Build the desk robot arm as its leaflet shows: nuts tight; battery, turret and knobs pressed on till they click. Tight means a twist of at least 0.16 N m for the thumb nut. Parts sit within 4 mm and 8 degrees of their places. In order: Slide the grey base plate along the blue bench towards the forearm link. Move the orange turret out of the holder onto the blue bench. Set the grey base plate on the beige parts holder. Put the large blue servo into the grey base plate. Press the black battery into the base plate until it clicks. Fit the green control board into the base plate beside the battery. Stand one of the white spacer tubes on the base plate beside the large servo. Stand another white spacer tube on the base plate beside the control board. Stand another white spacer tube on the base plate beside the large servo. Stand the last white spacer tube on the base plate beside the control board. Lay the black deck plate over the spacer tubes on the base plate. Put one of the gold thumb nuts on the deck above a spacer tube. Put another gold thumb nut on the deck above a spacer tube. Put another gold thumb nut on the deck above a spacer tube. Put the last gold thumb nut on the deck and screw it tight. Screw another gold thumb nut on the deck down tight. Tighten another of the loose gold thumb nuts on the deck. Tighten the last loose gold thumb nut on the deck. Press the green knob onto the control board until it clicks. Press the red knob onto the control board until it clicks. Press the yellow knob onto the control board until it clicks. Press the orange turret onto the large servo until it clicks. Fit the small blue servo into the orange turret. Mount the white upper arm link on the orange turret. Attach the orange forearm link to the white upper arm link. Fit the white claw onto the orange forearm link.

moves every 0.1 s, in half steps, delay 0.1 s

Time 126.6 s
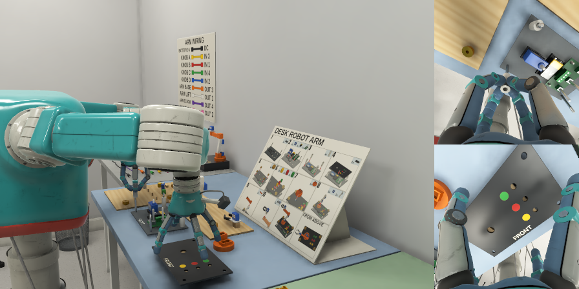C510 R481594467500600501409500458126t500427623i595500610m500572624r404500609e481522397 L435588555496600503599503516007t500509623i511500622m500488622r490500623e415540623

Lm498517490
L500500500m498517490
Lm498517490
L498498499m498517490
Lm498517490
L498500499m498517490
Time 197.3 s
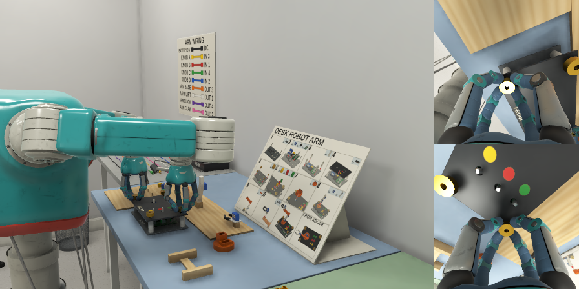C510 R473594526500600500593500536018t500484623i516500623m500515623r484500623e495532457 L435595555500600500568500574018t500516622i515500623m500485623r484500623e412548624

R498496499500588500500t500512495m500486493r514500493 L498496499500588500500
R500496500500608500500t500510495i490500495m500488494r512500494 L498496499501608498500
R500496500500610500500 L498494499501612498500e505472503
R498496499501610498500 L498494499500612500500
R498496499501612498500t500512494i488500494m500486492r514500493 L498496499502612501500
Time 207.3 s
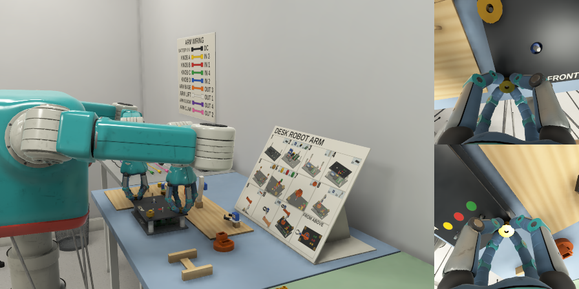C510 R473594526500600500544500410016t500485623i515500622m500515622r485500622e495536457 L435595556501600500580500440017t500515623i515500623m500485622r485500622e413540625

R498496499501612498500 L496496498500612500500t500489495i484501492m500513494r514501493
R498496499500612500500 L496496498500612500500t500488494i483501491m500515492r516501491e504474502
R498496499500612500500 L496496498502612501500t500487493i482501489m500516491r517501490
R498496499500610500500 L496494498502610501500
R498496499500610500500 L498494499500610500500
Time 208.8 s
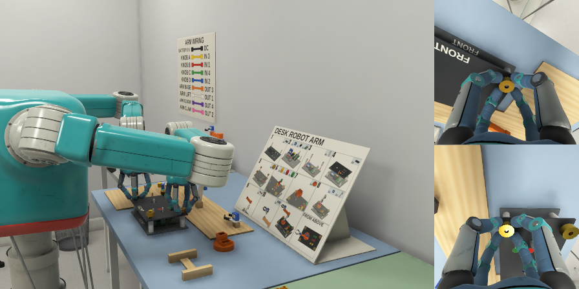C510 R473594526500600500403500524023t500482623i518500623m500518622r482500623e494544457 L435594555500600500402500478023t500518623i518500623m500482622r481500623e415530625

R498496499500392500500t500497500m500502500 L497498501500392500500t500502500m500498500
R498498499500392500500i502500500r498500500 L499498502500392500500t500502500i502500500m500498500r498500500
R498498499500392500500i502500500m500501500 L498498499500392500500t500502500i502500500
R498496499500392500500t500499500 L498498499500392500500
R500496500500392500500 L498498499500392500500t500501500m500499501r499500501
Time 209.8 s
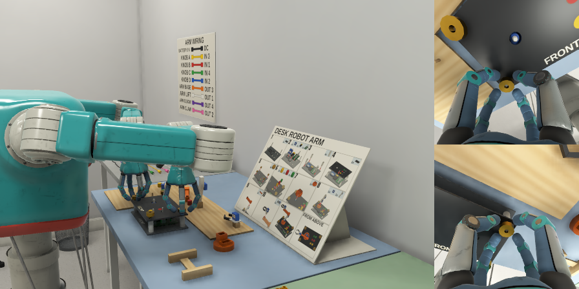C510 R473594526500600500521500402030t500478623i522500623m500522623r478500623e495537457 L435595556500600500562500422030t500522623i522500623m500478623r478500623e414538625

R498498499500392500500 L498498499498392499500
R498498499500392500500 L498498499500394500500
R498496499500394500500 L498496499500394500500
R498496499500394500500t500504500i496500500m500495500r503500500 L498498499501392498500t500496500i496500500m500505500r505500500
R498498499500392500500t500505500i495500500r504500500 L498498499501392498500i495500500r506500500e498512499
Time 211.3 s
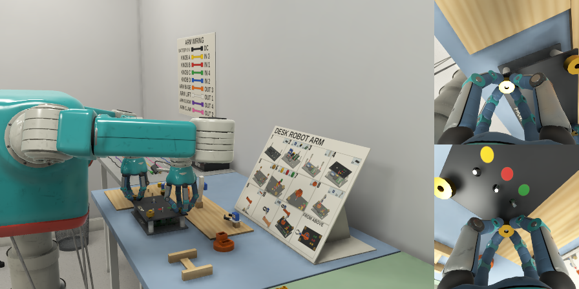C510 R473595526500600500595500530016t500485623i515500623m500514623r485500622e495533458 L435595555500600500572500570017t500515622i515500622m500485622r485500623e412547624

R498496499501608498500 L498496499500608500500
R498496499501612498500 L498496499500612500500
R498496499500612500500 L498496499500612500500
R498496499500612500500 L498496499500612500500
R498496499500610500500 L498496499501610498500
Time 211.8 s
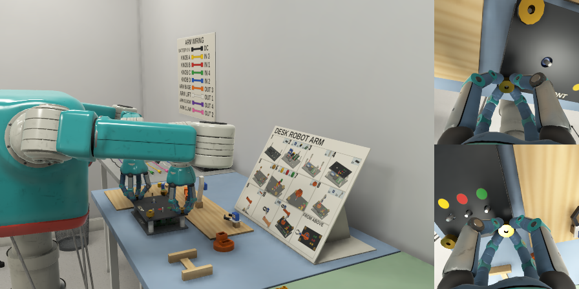C510 R473595526500600500576500435016t500485623i515500622m500514623r485500622e495535457 L435595555500600500597500476017t500515622i515500622m500485622r485500623e413542625

R498496499501610498500 L498496499501610498500
R498496499501612498500 L498496499500612500500e504476500
R498496499501612498500 L498496499500612500500
R498496499500612500500 L498496499500610500500
R500496500500612500500 L498496499500612500500
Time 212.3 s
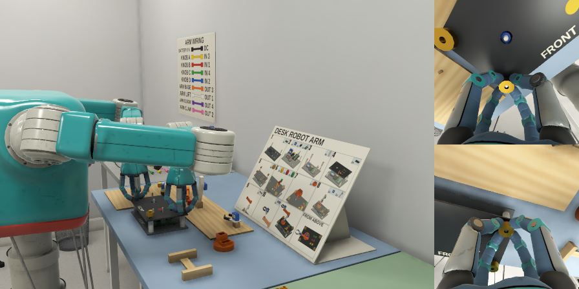C510 R473595526501600500483500401016t500485623i515500622m500514623r485500622e495538457 L435595556501600500529500404017t500515622i515500622m500485622r485500623e414537625

R500496500500612500500 L498496499502612501500
R498496499501610498500t500509495i487500493m500486492r512500494 L498496499502610501500
R498496499501610498500t500510494i486500492m500484491r513500493 L498496499500612500500
R500496500500612500500t500509495i488500493m500486493r512500494 L498496499500612500500
R500496500500612500500t500508496i489500494m500487493r510500495 L498496499500612500500e503478499
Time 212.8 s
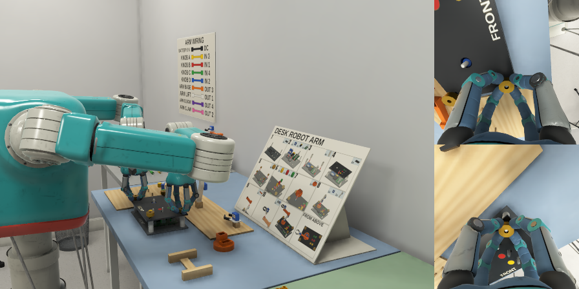C510 R473595526500600500406500465016t500485622i515500622m500515623r485500622e494542457 L435595556500600500432500427017t500515622i515500622m500485622r485500623e415533625

R500496500500612500500t500506497i491500496m500490495r508500496 L498496499500612500500t500495497i492500496m500509495r510500495
R498496499501610498500t500502499i497500499m500496499r503500499 L498496499500610500500t500498499i497500499m500503499r504500499
R499496497501596498500t500499500i501500500m500501500r499500500 L498496499500596500500t500501500i501500500m500499500r499500500
R499496497500520500500t500498500i502500500m500502500r498500500 L498496499500518500500t500502500i502500500m500498500r498500500
R500496500500436500500t500497500i503500500m500503500r497500500 L498496499500436500500t500503500i503500500m500497500r497500500
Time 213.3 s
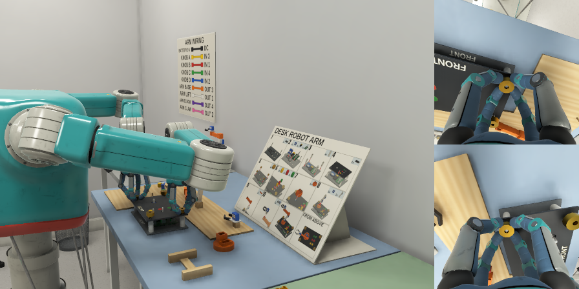C510 R473594526501600500415500553019t500484623i516500623m500516624r483500622e493546456 L435595556500600500400500509019t500516622i517500622m500484623r484500623e415529625

R500498500500396500500t500496500i504500500m500503500r496500500 L498498499500398500500t500504500i504500500m500497500r497500500
R498498499498388499500m500503499r497500500 L498498499500388500500m500497500
R498498499498388499500r499500500 L498498499500388500500i502500500m500497500r496500500
R498496499500388500500t500499500i502500500m500503500r499500500 L498498499500388500500
R498496499500388500500t500499500r499500500 L498498499500388500500t500501501i501500501m500498500
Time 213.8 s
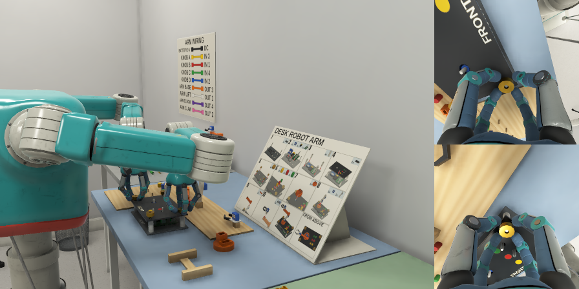C510 R473595526501600500408501461027t500480623i520500623m500520623r480500622e494542457 L435595556500600500435500424028t500521622i521500622m500480623r480500623e415532625

R498498499500388500500t500499500i502500500 L500496500501388498500e499506502
R498498499500390500500r498500500 L500496500501388498500
R498496499500390500500t500499500 L498498499498388499500t500501500i501500500
R498496499500388500500r499500501 L498498499498388499500
R498496499500388500500 L497498501500390500500
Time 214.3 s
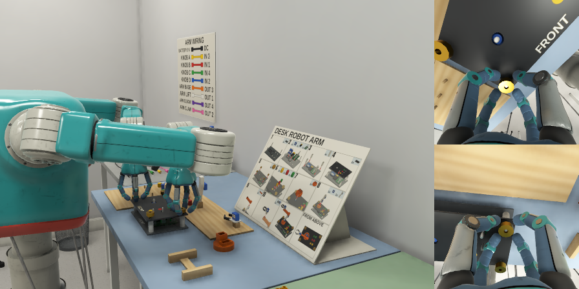C510 R473594526500600500487500401030t500478623i522500623m500522623r478500622e495538457 L435595555500600500533499406030t500522623i522500623m500478623r478500623e414536625

R498496499500388500500 L498498499500390500500
R498498499500388500500 L498498499500388500500
R500498500500390500500 L498496499500388500500
R500498500500390500500 L498498499500390500500
R498496499500390500500 L499498497500390500500
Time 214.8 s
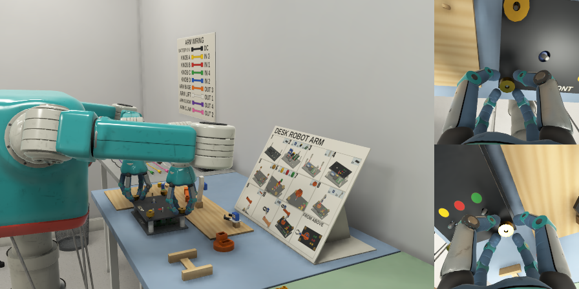C510 R473594526500600500579500439030t500478623i522500623m500522623r478500623e495536457 L435595556500600500598500481031t500522623i522500623m500478623r478500623e413541625

R498496499498388499500t500503501i497500501m500496500r505500500 L498498499500388500500t500496500i496500500m500504500r505500500
R498498499498388499500t500504501i496500501m500495500 L498498499501388498500t500495500i495500500r506500500
R497498501500396500500t500504500i495500500m500495500r506500500 L498498499500396500500t500495500i495500500m500505500
R497496501502434501500t500506500i494500500m500495500r506500500 L498496499500434500500t500495500i495500500m500505500r505500500
R498496499500476500500t500503499i496500499m500497499r504500499 Lt500496500i495500500m500505500
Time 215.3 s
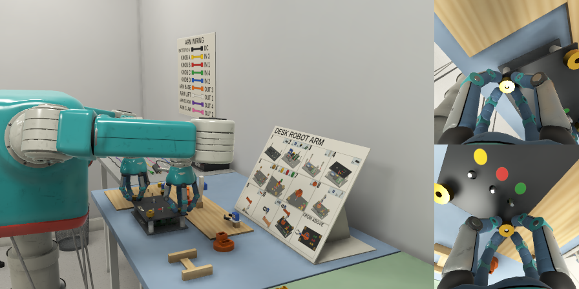C510 R473594526500600500595500532022t500482623i518500624m500518623r483500624e495533458 L435595555500600500570500571022t500518623i518500623m500482623r483500624e412547624

Rt500507497i490500496m500491496r509500495 L498498499t500496498i493500497m500506497r508500496
Rt500509495i486500493m500486493r514500492 Lt500492495i489500494m500510494r513500493
Ri487500493m500487493 Lt500492495i488500493m500511493r514500492
hold
R500496500500522500500t500513493i481500489m500482489r519500489 L498496499500520500500t500488493i482500489m500517490r520500488e501488503
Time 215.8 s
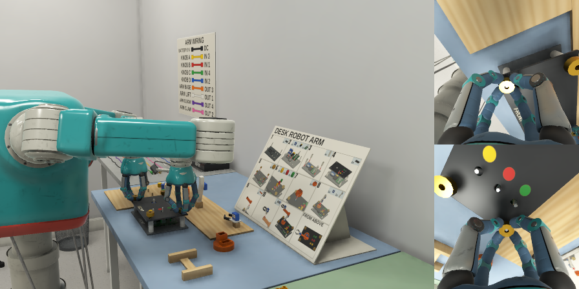C510 R473595526500600500593500536017t500485623i515500623m500515622r485500623e495533458 L435595555500600500567500574017t500516622i515500622m500485622r485500623e412547624

R498496499500560500500t500517490i476500484m500477485r524500484 L498496499500558500500t500484490i477500485m500522486r525500484
R498496499501586498500m500477485 L498496499500586500500t500483490i477500485
R498496499501592498500 L498494499500594500500t500484491r525500484
R498496499500594500500r524500485 L498494499500594500500
R500496500502596501500 L498494499500594500500
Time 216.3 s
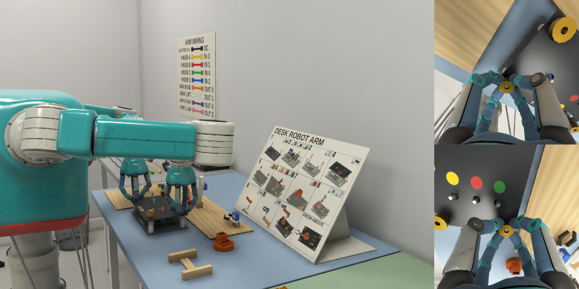C510 R473595526500600500596500473015t500485622i515500622m500514622r486500622e495534457 L435595555500600500598500519016t500515622i515500622m500486621r486500622e412544625

R498496499500594500500 L498494499500594500500
R498494499501594498500t500518489i475500484m500475484r526500483e500500500 L498494499501596498500
R500496500501594498500t500519488i474500482m500474483r527500482 L498494499501596498500
R500496500500596500500 L498494499500596500500
R498494499500586500500 L498494499500584500500
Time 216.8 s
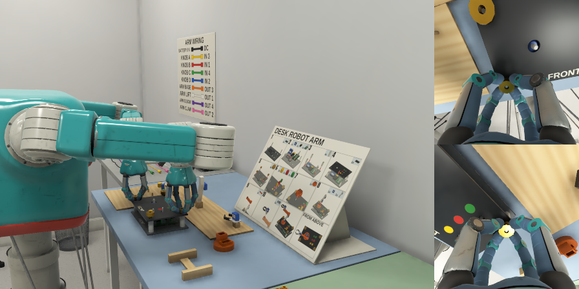C510 R473595526500600500540500408015t500485622i514500622m500514622r486500622e495536457 L435595555501600500576499435016t500515622i515500622m500486621r486500622e413540625

R498494499501568498500t500521486i471500479m500471479r530500478 L498494499500568500500
R498496499501558498500 L498494499502558501500
R498494499500554500500 L498494499502554501500
R498494499500552500500 L498494499500552500500
R498494499500552500500 L498494499500552500500
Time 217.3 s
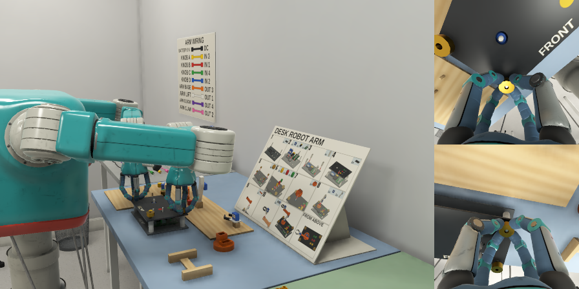C510 R473595526500600500480500402015t500486622i514500622m500514622r486500622e495538457 L435595555500600500526500403016t500515622i515500622m500486621r486500622e414537625

R498494499500554500500t500522485i469500476m500469476r532500476 L498494499500552500500
R498494499500554500500 L498494499500554500500t500483490i475500484m500523486r526500482e503486499
R498494499501552498500 L498494499500554500500t500481488i473500481m500526483r529500479
R498494499501552498500 L498494499501552498500t500479486i470500478m500529480r532500476
R498494499500554500500 L496494498500552500500t500478485i469500476m500530478r533500474
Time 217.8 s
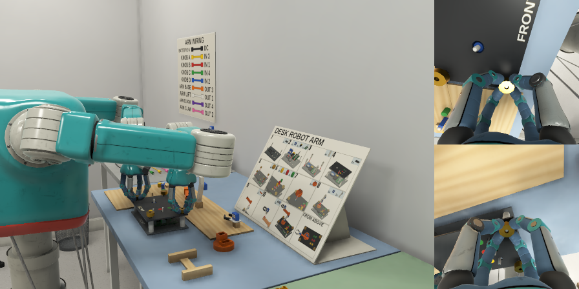C510 R473595526501600500436500423015t500486622i514500622m500514622r486500622e495539457 L435595556500600500477500403015t500514622i514500622m500486621r486500622e414534625

R498494499500554500500 L496494498500554500500
R498494499500546500500 L498494499500546500500
R500494500500532500500 L498494499500532500500
R500494500500522500500 L498494499500522500500
R498496499500498500500 L498498499500498500500
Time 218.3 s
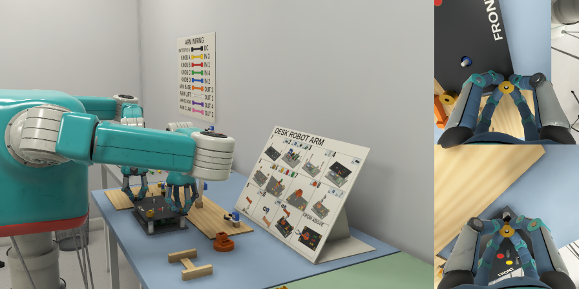C510 R473595526500600500411500454015t500486621i514500622m500514622r486500622e494541457 L435595556500600500441500419015t500514621i515500622m500486621r486500622e415533625

hold
hold
hold
hold
L496496498500522500500t500481488i471500480m500528481r530500478
L496496498500546500500t500485492i477500486m500522487r524500485
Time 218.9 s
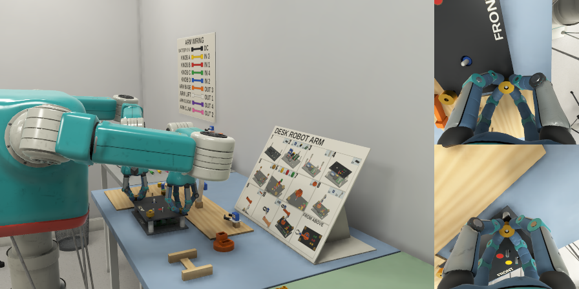C510 R473595526500600500413500451015t500486621i514500622m500514622r486500622e494541457 L435596556500600500442500418015t500514621i514500622m500486621r486500622e414533625

L498496499500556500500t500483490i474500483m500525484r527500481
L498496499500554500500t500481488i471500479m500528480r530500478
L498496499500540500500t500479485i468500475m500531476r533500474
L498498499500480500500m500531477
Lt500479486
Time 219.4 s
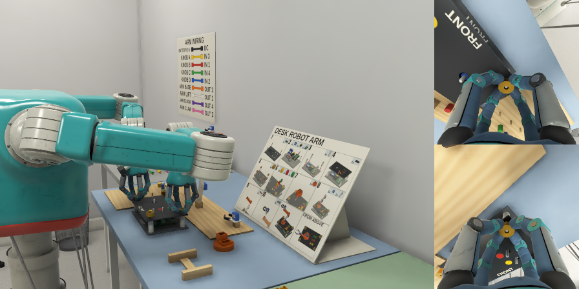C510 R473595526500600500413500451015t500486621i514500622m500514622r486500622e494541457 L435595556500600500416500446015t500514621i515500622m500486622r486500622e415532625

L498496499i469500476r532500474
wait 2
Rt500512494i482500490m500482490r518500490 Lt500489494i482500490m500517490r518500489
Rt500501500i499500500m500499500r501500500 Lt500500499i499500500m500501500r501500500
Rt500498500i501500500m500501500r499500500 Lt500501500i501500500m500499500r499500500
R498498499t500498500i502500500m500502500r498500500 Lt500502500i502500500m500498500r498500500
Rt500498499i502500499m500502499r498500499 Lt500502500i502500500m500498500r498500500
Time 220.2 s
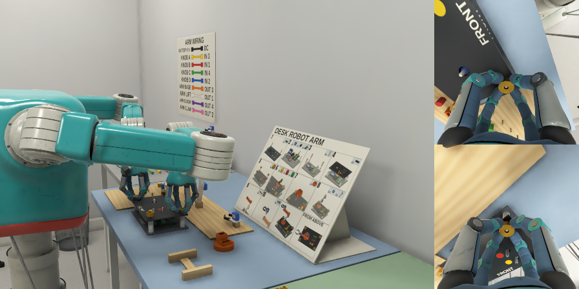C510 R473595526500600500413500451018t500484622i516500623m500516623r484500623e494541457 L435595556500600500423500436018t500516622i516500623m500484622r485500623e415532625

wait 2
Ri502500500m500502500r498500500 Li501500500m500499500r497500500
Rt500498501i502500501m500503501r497500501 Lt500502501i502500500m500498500r497500500
Rt500497501i503500501r497500501 Lt500503501i503500500m500497500r497500500
Rm500502501r497500501 Lt500503501r498500500
Rt500498501m500502501 Li502500501m500498501
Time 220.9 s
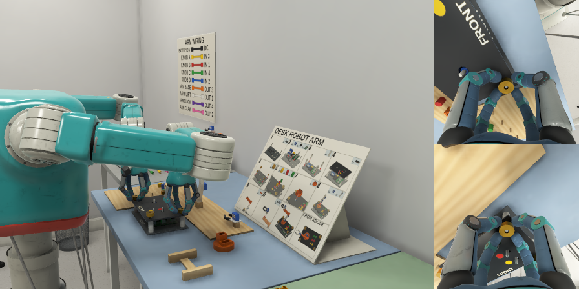C510 R473595526500600500413500451026t500480622i520500623m500520622r480500623e494541457 L435595556500600500423500436026t500519622i520500622m500480622r480500623e415532625

R498488499500498500500t500496501i504500501m500504501r496500501 L498488499t500505501i504500501m500496501r496500501
R498474499r496500500 L498472499500496500500
R495464497500490500500t500497500i503500500m500503500 L502464501500486500500
R485466494500476500500 L507468504500472500500t500501500i502500500r498500500
R470474488500468500500r499500500 L519476508500464500500
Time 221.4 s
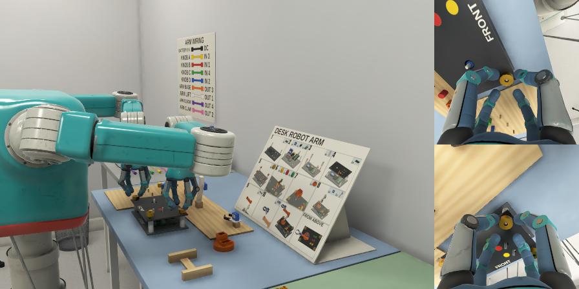C510 R472590526500600500416500446034t500476623i524500623m500524623r476500623e495539457 L436590556500600500428500430035t500524623i524500623m500476623r476500624e414530625

R456486481500466500500 L532486513500462500500
R447494476500466500500 L539492516501462498500
R445498475500466500500 L541496517501462498500
R444500477500466500500 L541496517500460500500
R446500478500466500500 L541496517500460500500
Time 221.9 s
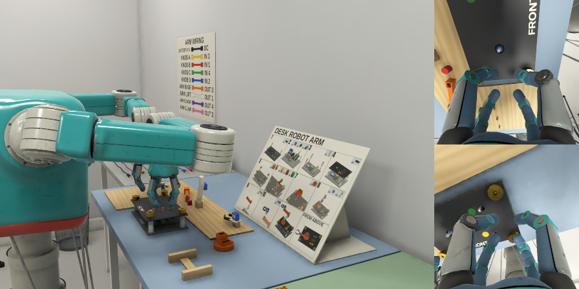C510 R460588520500600500437500422035t500476623i524500623m500524623r476500623e495537457 L445588560500600500458500409035t500524623i525500623m500476623r476500623e414528625

R458506482500468500500 L539496516500462500500
R473518488500472500500 L541496517500462500500
R485526494500480500500 L535504514500464500500
R495522497 L522516510501464498500
R496514498 L509524505501472498500
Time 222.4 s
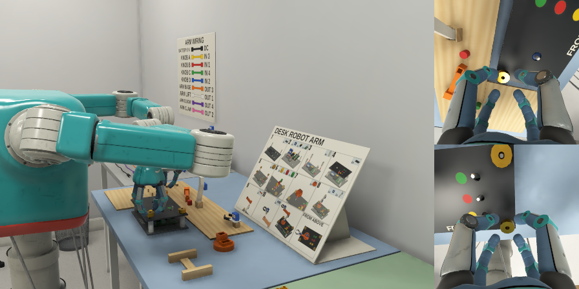C510 R452592517500600500458500409035t500476623i524500623m500524623r476500623e494540458 L456589564500600500493500400035t500524623i525500623m500476623r476500623e415529624

R498506499 L502524501
L498516499
hold
hold
L498498499
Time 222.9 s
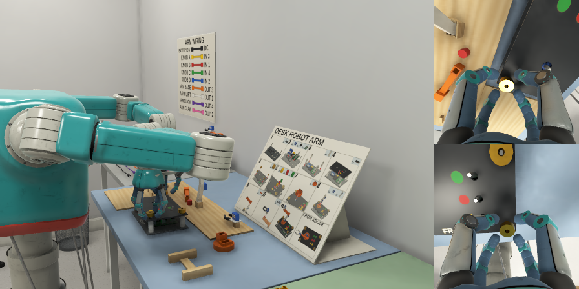C510 R452594517500600500458500409035t500476623i524500623m500524623r476500623e494541458 L456593565500600500502500400035t500524623i525500623m500476623r476500623e415532624

hold
R498496499t500508500i492500500m500492500r508500500 Lt500491500i491500500m500505500r509500500
R499494497t500503499i498500499m500498499r502500499 Lt500489500i489500500r511500500
R499492497t500506498i491500497m500491497r509500497 L497498501t500495500i494500500m500506500r506500500
Rt500505500i495500500m500495500r505500500 Lt500496500i494500500m500506500r506500500
R497498501t500503501i498500501m500497501r502500501 L499500502t500499499i499500499m500506499r502500499
R497502501t500497501i503500501m500498501r502500501 L500502500t500496498i494500497m500504498r505500497
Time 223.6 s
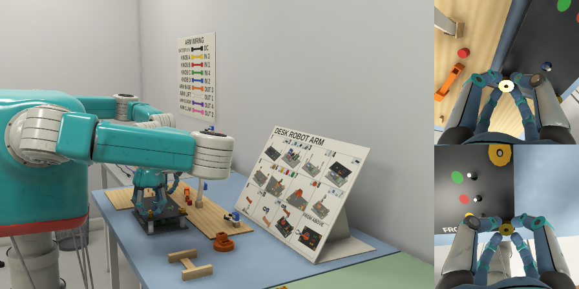C510 R452593517500600500458500409022t500482622i517500622m500517622r482500622e494541458 L456594565500600500502500400022t500517624i517500624m500482624r483500624e415532624

R498502499500522500500t500501499i498500499m500498499 L498502499500524500500t500491496i487500494m500510495r513500494
R498500499500564500500t500507497i490500496m500491496r509500496 L498500499500564500500t500487494i481500490m500516491r519500490
R500498500500594500500t500513495i483500492m500484492r515500492 L500500500500594500500t500487493i480500489m500517490r520500489
R500498500500604500500t500512495i484500492m500485492r515500492 L500500500500604500500
R498498499500606500500t500507497i489500495m500489495r510500495 L500498500500606500500t500489494i483500491m500515492r518500490
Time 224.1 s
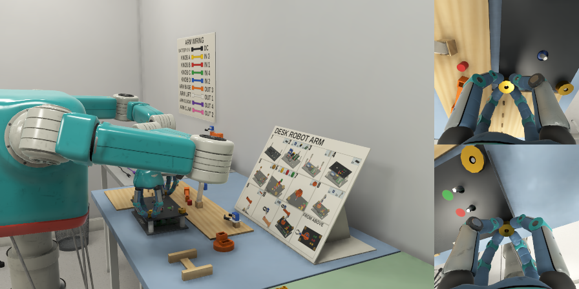C510 R452594517500600500425500433017t500484622i516500622m500515622r485500622e494543458 L456594565500600500462500408016t500514623i515500623m500484622r485500623e415532624

R498498499500604500500t500507496 L500498500500604500500t500488493i481500489m500516491r519500489
R498496499500606500500t500504499i494500498m500495498r505500498 L500498500500604500500t500494497i490500495m500508496r510500495
R498498499500606500500t500501500i499500500m500499500r501500500 L500498500501606498500t500499500i499500500m500501500r501500500e504486497
R498498499500556500500t500499500i501500500m500501500r499500500 L500498500501556498500t500501500i501500500m500499500r499500500
R499498497500470500500t500498500i503500500m500503500r498500500 L500498500500470500500t500502500i503500500m500497500r497500500
